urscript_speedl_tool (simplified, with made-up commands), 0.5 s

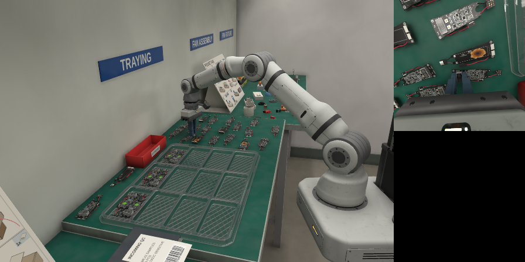R -38 516 1342, 0 100 -1, -54 0 -84, 12. Base. Camera 1410, -1 35 94, 100 3 0

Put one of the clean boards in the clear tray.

speedl(in_tool([0.010, 0.028, -0.053, 0.00, 0.00, -0.02]), a=5)
rq_move(234)
set_base([0.000, 0.000, 0.000])
